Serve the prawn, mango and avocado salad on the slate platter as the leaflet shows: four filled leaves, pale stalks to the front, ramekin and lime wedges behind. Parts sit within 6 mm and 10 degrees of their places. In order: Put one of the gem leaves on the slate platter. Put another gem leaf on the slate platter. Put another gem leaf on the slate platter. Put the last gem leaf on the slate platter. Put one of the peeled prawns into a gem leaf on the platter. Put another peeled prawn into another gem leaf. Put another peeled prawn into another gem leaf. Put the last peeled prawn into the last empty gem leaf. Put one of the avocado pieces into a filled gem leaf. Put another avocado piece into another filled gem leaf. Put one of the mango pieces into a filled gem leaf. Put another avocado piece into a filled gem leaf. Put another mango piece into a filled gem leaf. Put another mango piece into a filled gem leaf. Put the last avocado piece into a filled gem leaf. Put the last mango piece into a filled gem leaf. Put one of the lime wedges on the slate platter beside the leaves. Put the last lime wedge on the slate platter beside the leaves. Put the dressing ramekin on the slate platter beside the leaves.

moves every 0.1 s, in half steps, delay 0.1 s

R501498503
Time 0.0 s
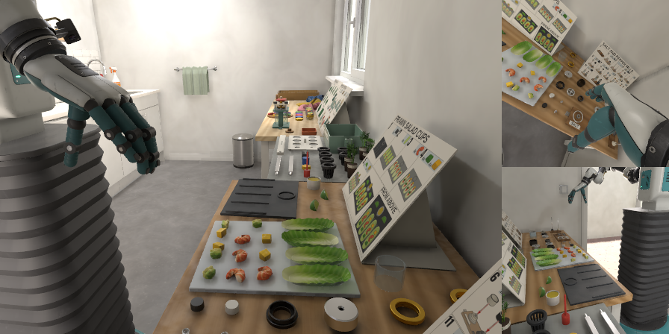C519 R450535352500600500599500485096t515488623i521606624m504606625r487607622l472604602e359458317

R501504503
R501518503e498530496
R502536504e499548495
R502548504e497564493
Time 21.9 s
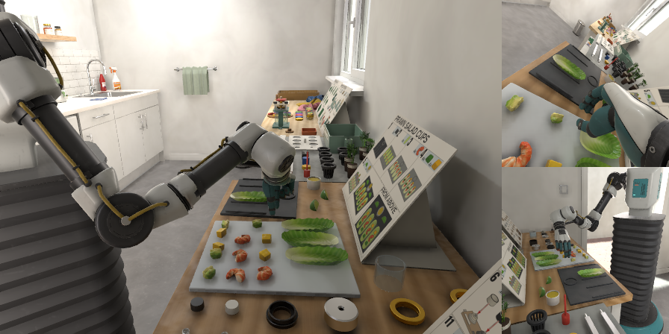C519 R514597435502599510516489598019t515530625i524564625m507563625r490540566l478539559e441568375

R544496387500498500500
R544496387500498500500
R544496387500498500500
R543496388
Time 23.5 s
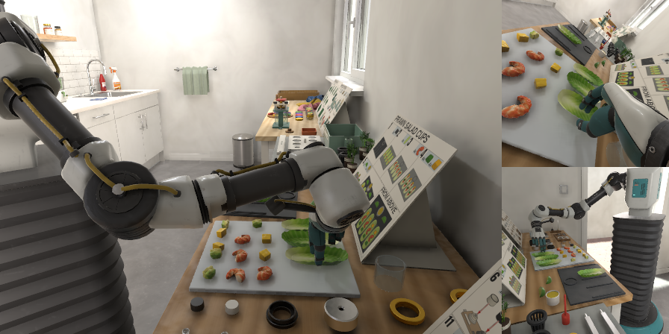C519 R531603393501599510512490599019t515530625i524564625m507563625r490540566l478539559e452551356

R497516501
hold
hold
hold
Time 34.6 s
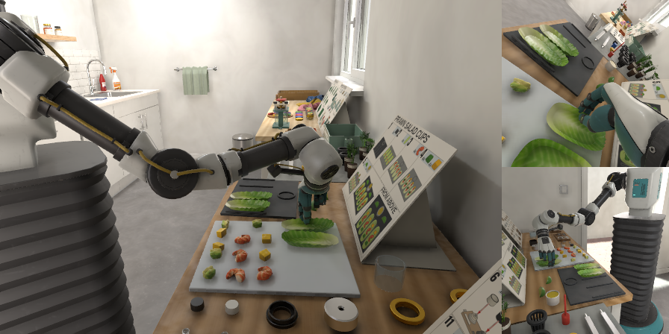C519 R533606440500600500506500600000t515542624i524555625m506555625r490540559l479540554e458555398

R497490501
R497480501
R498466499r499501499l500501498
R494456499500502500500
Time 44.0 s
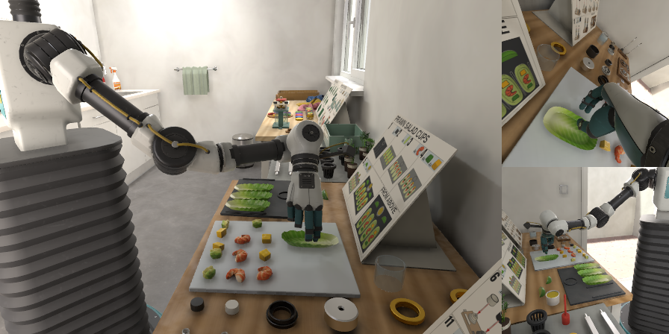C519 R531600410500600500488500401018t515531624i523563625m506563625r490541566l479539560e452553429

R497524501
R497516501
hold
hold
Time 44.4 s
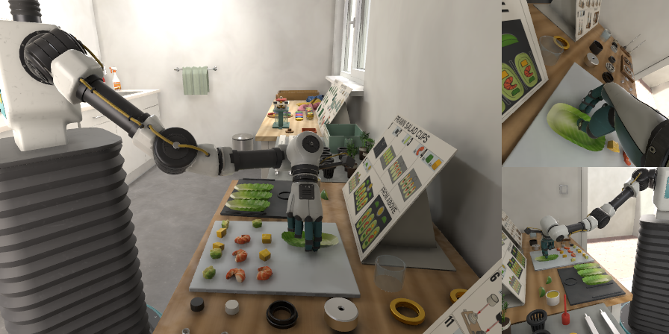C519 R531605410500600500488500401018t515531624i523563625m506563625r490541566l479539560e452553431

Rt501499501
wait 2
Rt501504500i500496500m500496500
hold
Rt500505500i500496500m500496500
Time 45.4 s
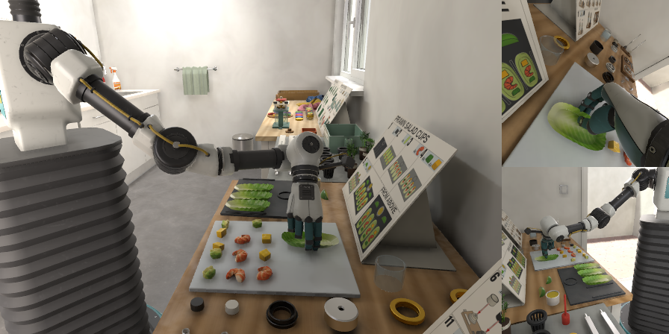C519 R531605410500600500488500401005t515537624i524557626m506557626r490541566l479539560e452553431

Rt500505500i500501500m500501500
Rt500505500
Rt500503499i499496499m500496499
Rt501506497i499493498m500494498r500500498l500501498
Rt501510495i499492497m499492497r500500497l501500497
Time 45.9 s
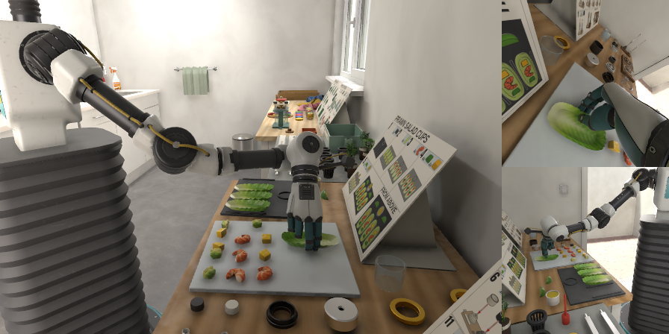C519 R531605410500600500488500401001t515541625i524557626m507557626r490541566l479539560e452553431

Ri499493498l501501497
Rr500500497l501501497
Rt501509497r500500497
Rl500500498
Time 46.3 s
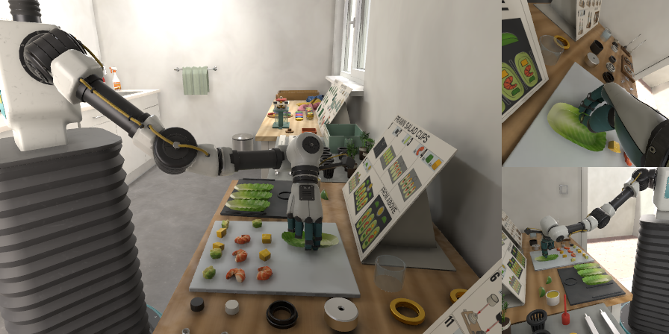C519 R531606410500600500488500401000t515542623i524555625m506555625r490541562l479540556e452553431

Rr500500497l500500498
hold
R496490500r500501497l500501498
R496480500
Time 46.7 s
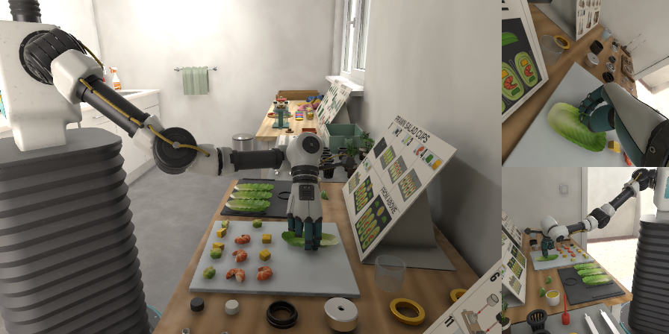C519 R531605410500600500488500401000t515541624i524555625m506555625r490541559l479540553e452553430

R496466500
R495454504500498500500m500496498r499501498l500501498
R493444524500482500500
R486446547500462500500
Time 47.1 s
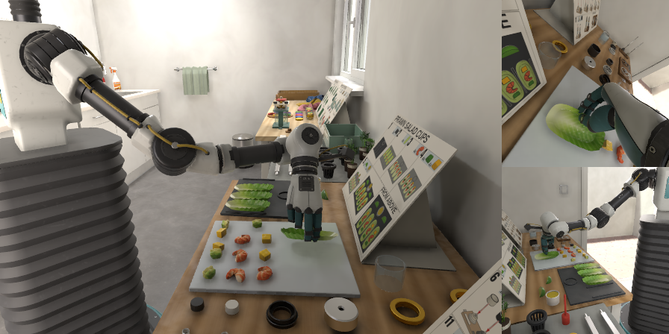C519 R531598412500600500492500400000t515541624i524554625m506554625r490542556l478542551e451554427

R478462576500440500500
R472482593500428500500
R472496602500422500500
R474498601500422500500
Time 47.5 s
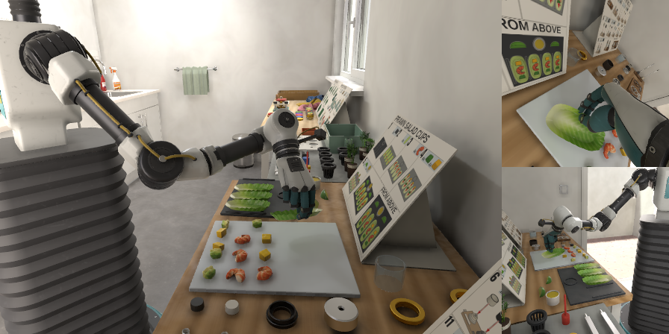C519 R526593429500600500538500408000t515541624i524554625m506554625r490542556l478542551e442562424

R474498601500422500500
R474496601500420500500
R473498600502420501500
R473496600502420501500
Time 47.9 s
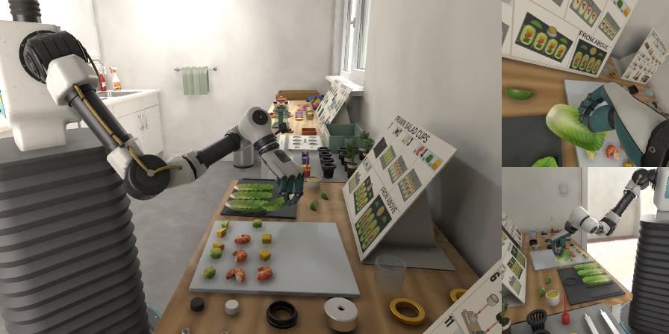C519 R521593450500600499581500442000t515541624i524554625m506554625r490542556l478542551e433569427

R473498603502420501500
R473498603501420498500
R474498601501420498500
R473498600502422501500
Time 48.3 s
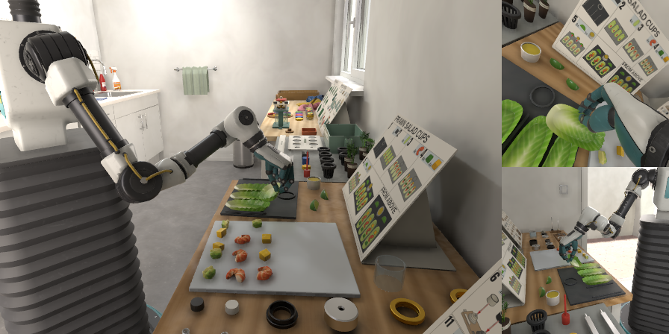C519 R516593470500600499600500494000t515541624i524554625m506554625r490542556l478542551e428573432

R474496601502422501500
R474496601502422501500
R474496601503420499500
R474496601502420501500
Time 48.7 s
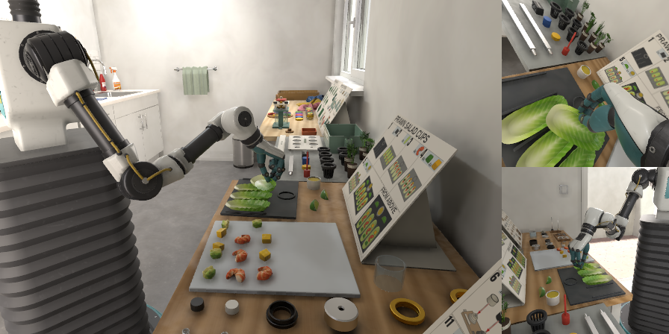C519 R511593491500600499588500548000t515541624i524554625m506554625r490542556l478542551e427574440

R474498601502420501500
R474498601502420501500
R474498601500420500500
R474500598500424500500
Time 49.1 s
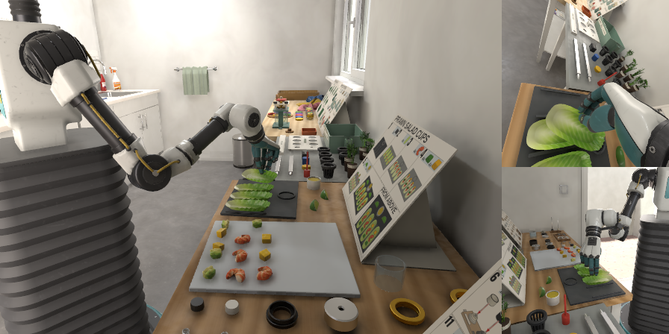C519 R506593511500600499549501587000t515541624i524554625m506554625r490542556l478542551e431571453

R479516578502440501500
R485536552502460501500
R492540525502478501500
R495532509i499495498m500497499r500501500
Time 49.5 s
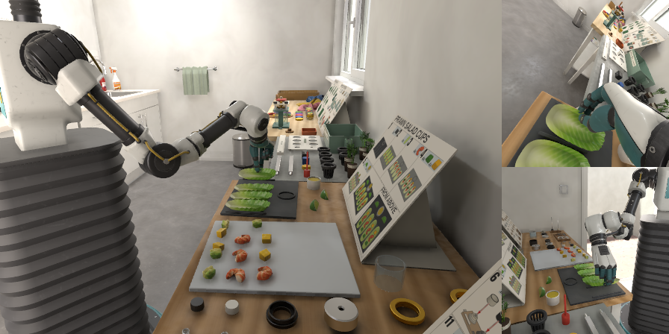C519 R503599523500600500520501598000t515541624i524554625m506554625r490542556l478542551e434567461

R498522499
R497518498
R497512501
R497508501
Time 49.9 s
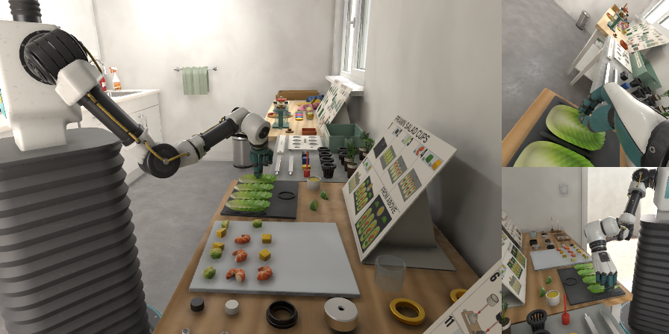C519 R503604523499600500518500598000t515541624i524553625m506554625r490543556l478542551e433568462

hold
hold
hold
Rt501507498i499497499m500497499
Rt500502499i500499499m500499499
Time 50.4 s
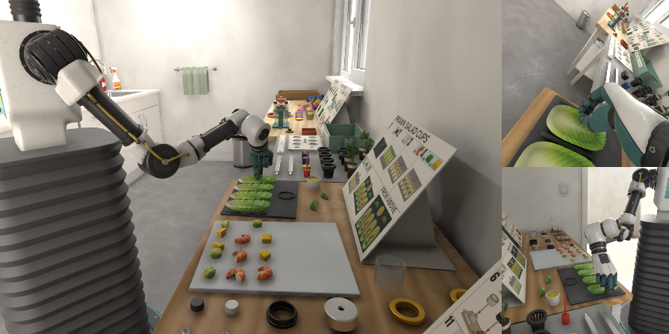C519 R503605523499600500519500598000t515541624i524554625m507555625r490543556l478542551e433568462

Rt500499500i500501500m500501500
Rt500497500i500503500m500503500
Rt500495500i500505500m500505500
Rt500491500i500508500m500508500r500499502l500499504
Rm500506500r500498506l500499503
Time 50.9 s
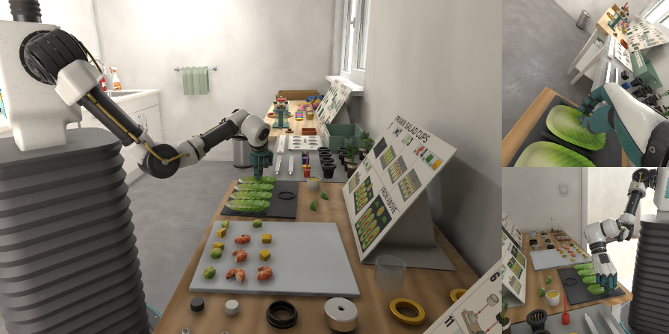C519 R503605523499600500519500598009t515536624i524559625m507560625r490543556l478541551e433568462

Rr500499504l501498506
Rr500499503l500500503
Rr500500502l500500503
R497494501l500500502
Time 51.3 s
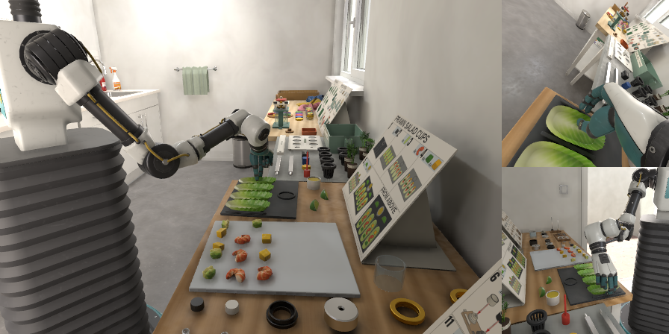C519 R503605523499600500519500598018t515531624i524563625m507564625r490541561l478540556e433568462

R497488501r500500502
R497482501r500500502
R498474499r500500502l501500501
R498466499r500500502
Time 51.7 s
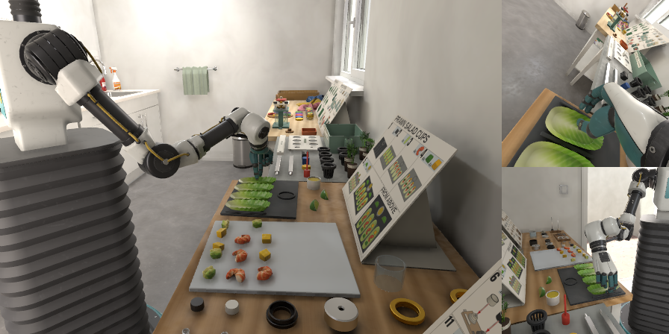C519 R503602523499600500519500598018t515531624i524563625m507564625r490541564l478540558e433568462

R497462501
R497464501l500499501
R497476501r500499501
hold
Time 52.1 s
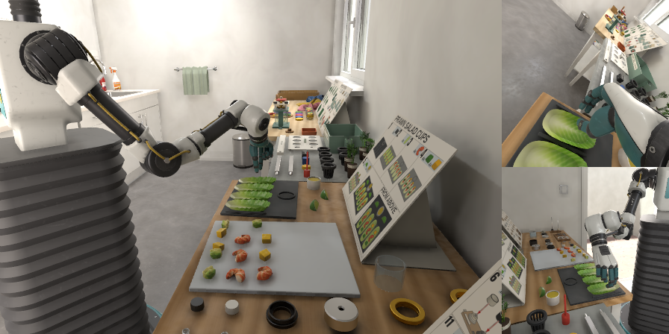C519 R503596523500600500519500598018t515531624i524563625m507564625r490541565l479539559e434567462

R497496501
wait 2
Rt500498501i500502501m500499500
Rt500490503i499512503m499492494
Rt500475502i496527502m498482477
Rt500465500i493535499m499480460
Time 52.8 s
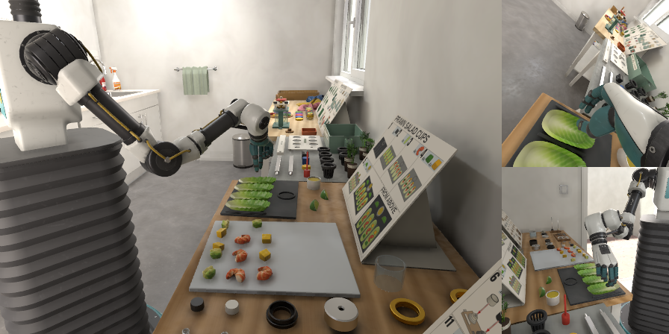C519 R503596523499600500519500598025t514525626i523571627m506559622r490540566l478539560e434567462

Rt501467497i494530496m499489459
Ri495517496m501498474
Ri497506498m501500491
Rt500497499m501501496
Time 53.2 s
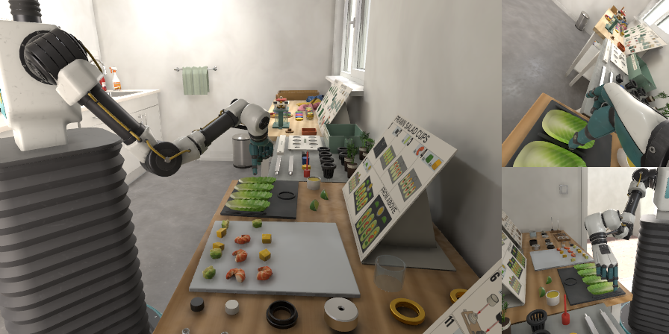C519 R503596523499600500519500598070t515489624i516605624m505543577r490540566l478539560e434567462

hold
R498496487498510499500t500516501i500489501
R502496466498526499500m500500499
R505498440501546498500t500515501i500486501
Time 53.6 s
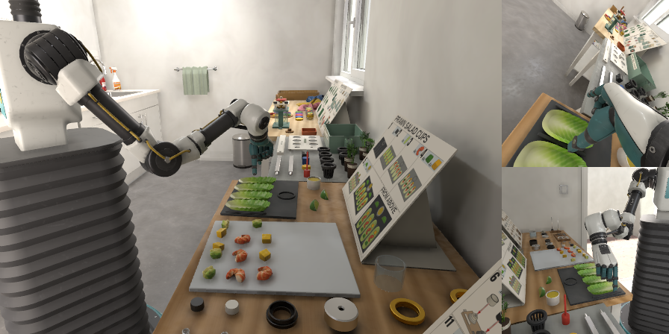C519 R504596522500600499523501597061t515496624i515599625m506544575r490540566l478539560e433568460

R508498421501560498500t500512500i500487500
R508500409500570500500t499506500i499487500
R509498407500572500500t500506500i500495500
R509498410500572500500t499500500
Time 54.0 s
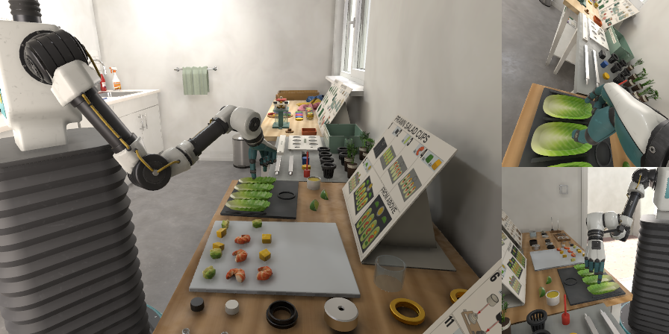C519 R506596505500600500562500579039t515510624i515583625m506544574r490540566l478539560e427574446

R510498408500572500500t500505500i500496500m500500499r500500499
R509500407500572500500t500503500i500497500m501500500r500501500
R509500407498572499500i500496500m500500499
R509500407497572501500t500499500i500499500m500500501r500500501
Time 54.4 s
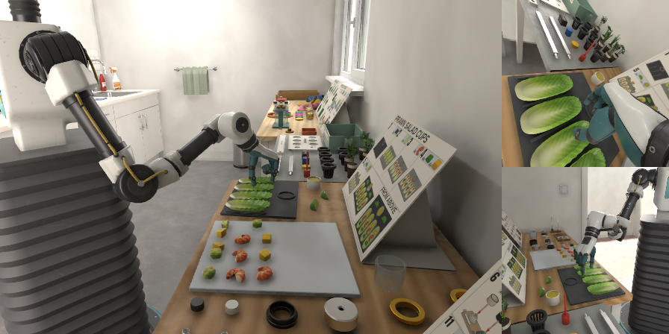C519 R508597487500600501592500539034t515513624i515580625m506544574r490540566l478539560e422576435

R510498408499572502500t500500499i500501500
R509498415500566500500t500501500i500501500
R509500426498558499500t500501500
R504500451497540501500
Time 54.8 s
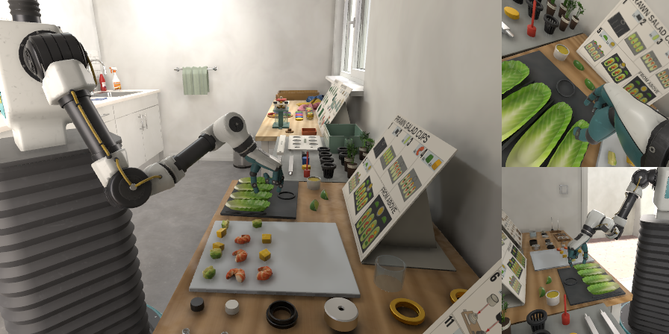C519 R510597470500600501600500497034t515513624i515580625m506544575r490540566l478539560e422575428

R500498477
hold
hold
R499496502500500500500
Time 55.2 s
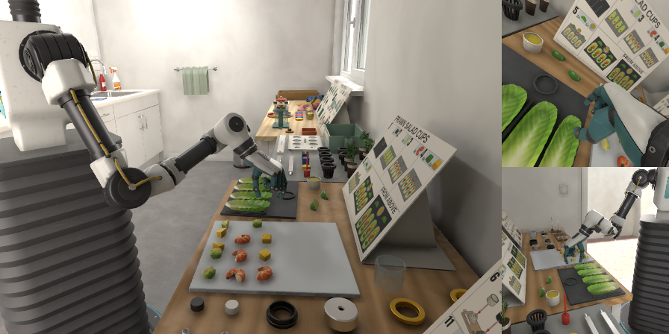C519 R511597464500600500598500479033t515514624i515580625m506544575r490540566l478539560e423575426

hold
hold
B502501494
B505502483
B508503470
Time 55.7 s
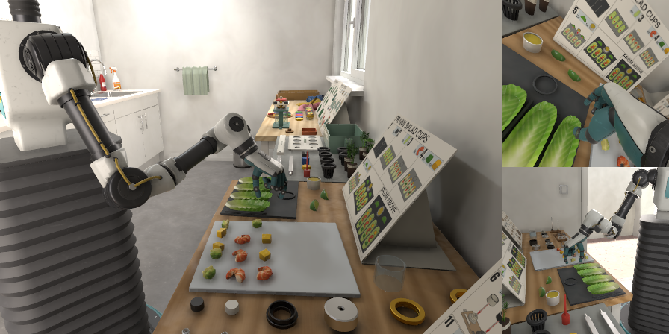C519 R511597462500600500598500478033t515514624i515580625m506544575r490540566l478539560e422575426

B510504458
B513505447
B516506438
R499498502 B519507431
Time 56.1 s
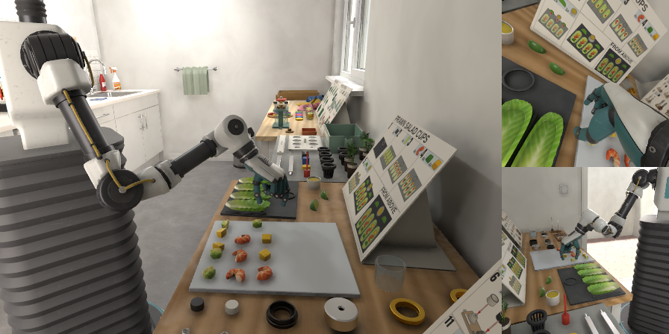C519 R511597446500600500594500465033t515514624i515580625m506544575r490540566l478539560e418575421

B520507426
B520507422
B520507422
B520507422
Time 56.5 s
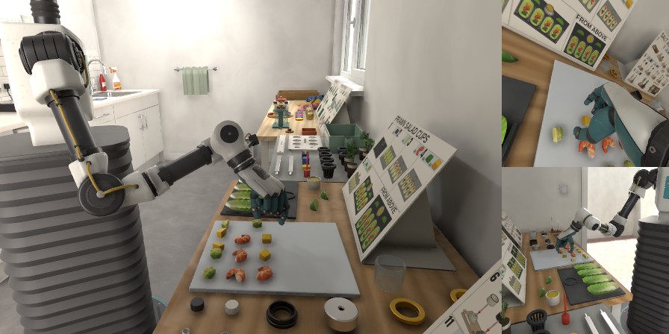C519 R506597421500600500584500445033t515514624i515580625m506544575r490540566l478539560e409575417

B519506427
B518506432
B516506440
B513505449
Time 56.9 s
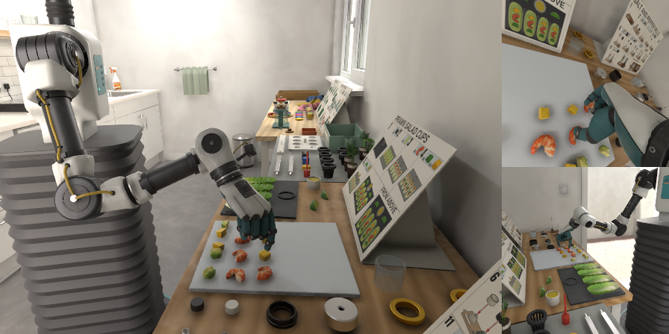C519 R496597397500600500570500429033t515514624i515580625m506544575r490540566l478539560e401575414

B510504460
B507503471
B504501484
hold
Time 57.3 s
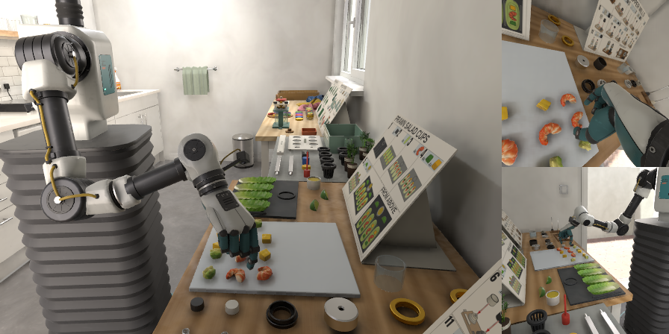C519 R489597386500600500562500422033t515514624i515580625m506544575r490540566l478539560e397575413

hold
hold
hold
R499510506
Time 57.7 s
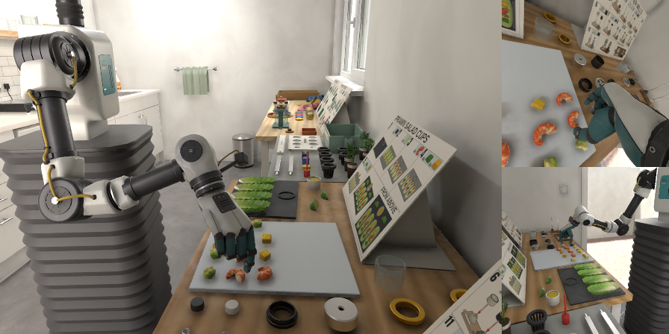C519 R489597385500600500562500421033t515514624i515580625m506544575r490540566l478539560e398575413

R498524508
R497536505
R499534502
R499528502
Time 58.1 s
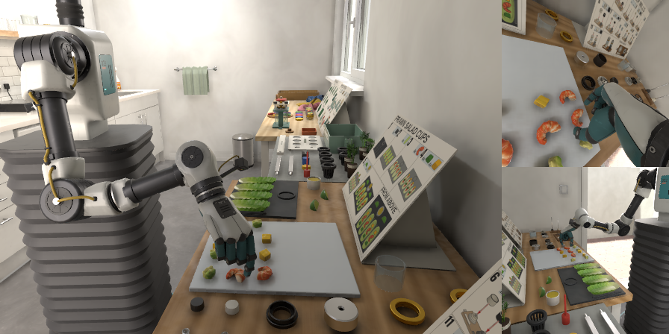C519 R489603386500600500562500422033t515514624i515580625m506544575r490540566l478539560e396576415

R499518502
hold
hold
Rt500505500i500495500
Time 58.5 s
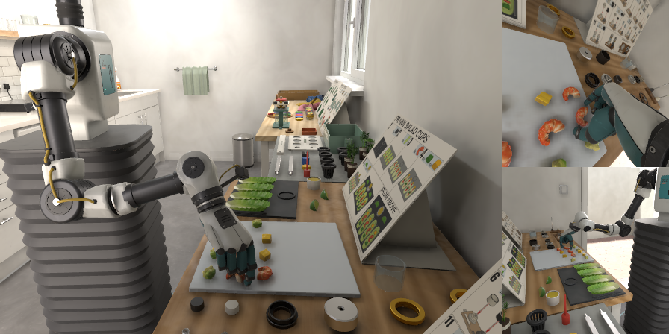C519 R489606386500600500562500421033t515514624i515580625m506544575r490540566l478539560e396576416

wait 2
Rt500504500i500495500
Rt500504500i500495500
Rt500504500i500495500
Rt500504500i500495500
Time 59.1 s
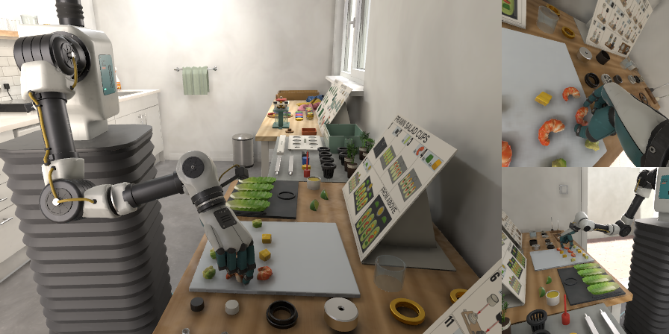C519 R489606386500600500562500422024t515520624i515574626m506544575r490540566l478539560e396576416

Rt500504500i500494500
Rt500502499i500497499
Rt500506499i501493499m500500498r500500498l500500499
Rt501510498i502489498m500500497r500500497l501500497
Rt501511498i502488498
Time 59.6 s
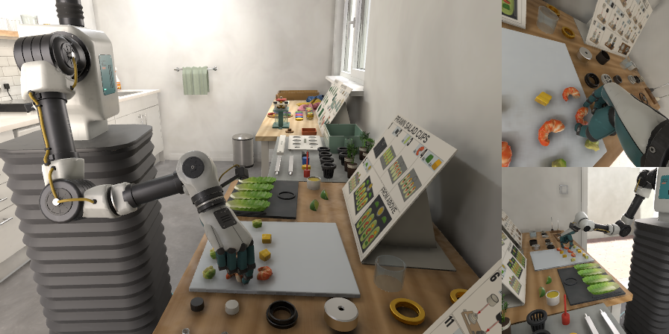C519 R489606386500600500562500422022t515521624i515573625m506544574r490540565l478539559e396576416

Rt501512498i501488498m500500497r500500497l501501497
R498500503m500500497r500500497l501501497
Rm500500497
Rm500500497r500500497l500500498
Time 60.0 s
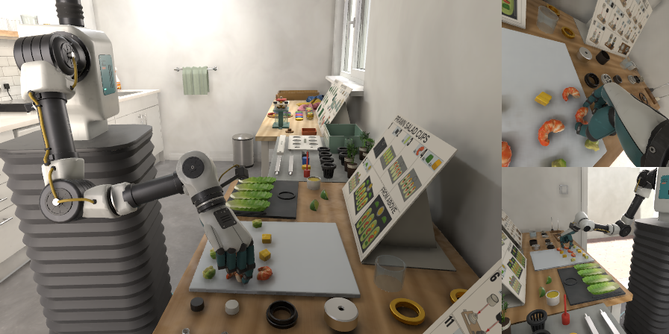C519 R489606386500600500562500421020t515523624i515572625m506544570r490540562l479540555e395576416

Rm500500497l500500498
hold
R497496501m500500497r500501497l500501498
R497488501
R499478502
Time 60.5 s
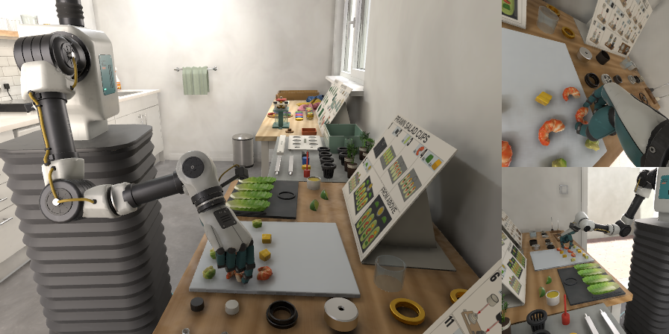C519 R489606386500600500562500421020t515523624i515572625m506544565r490541558l479540552e395576416

R501468503m500501498r500501499l500501499
R505462519500496500500
R512458547500488500500
R521464571500480500500r499501499
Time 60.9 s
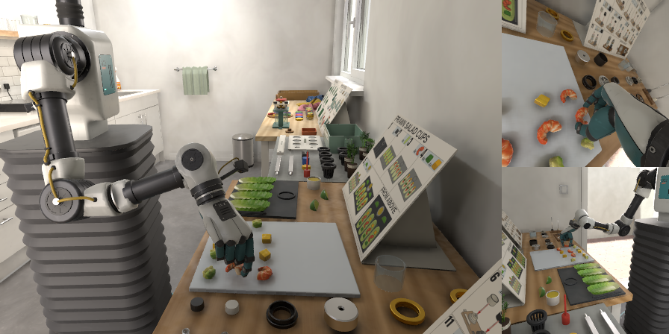C519 R489600388500600500563500423021t515523624i515571625m506545563r490542557l478541551e398576418

R525478580500478500500
R519492565500482500500
R510498534
hold
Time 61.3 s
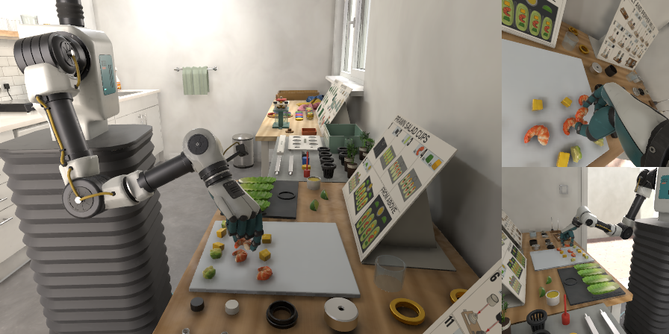C519 R494596402500600500573500432021t515523624i515571625m506545563r490542556l478542551e402579429

hold
R497496501
hold
B499507502
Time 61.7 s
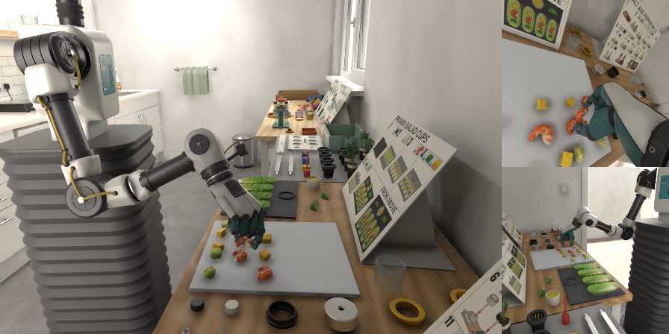C519 R494597402500600500573500432021t515523624i515571625m506545563r490542556l478542551e402579429

B497518507
B496530512
B494541517
B492550520
